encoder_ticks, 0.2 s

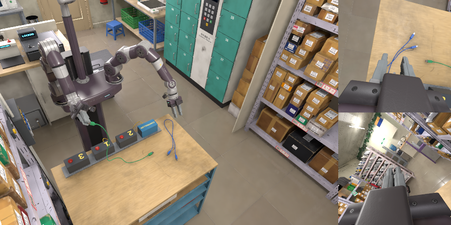R joints 0 -5 28 132 6 -68 43, 510 -212 524, 99 -11 6, -3 -69 -72, 7. L joints 27 40 9 95 -125 -18 99, 559 376 257, 49 -4 -87, -6 -100 1, 32. Torso joints 876. Base. Camera 1327 -432 1358, -52 49 -70, 64 76 5
2049,1990,2362,3550,2122,1273,2540,7,2352,2505,2146,3125,629,1841,3179,32,876,0,0,2048

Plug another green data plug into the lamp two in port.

2180,2008,2373,3549,1998,1289,2628,0,2352,2505,2146,3124,627,1841,3180,32,876,0,0,2048
